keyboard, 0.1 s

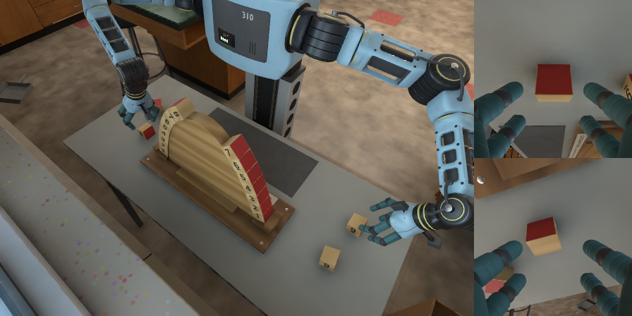R -336 655 679, -22 96 17, -80 -7 -59, 55, tips 18 -36 131, 19 36 131, -19 36 131, -19 -36 131. L 359 688 311, -37 88 30, -64 0 -77, 55, tips 18 36 131, 19 -35 131, -19 -36 131, -19 35 131. Base. Camera 1520, -1 79 61, 100 1 0

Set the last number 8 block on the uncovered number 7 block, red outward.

R> d1 f5 w3 q3 l1
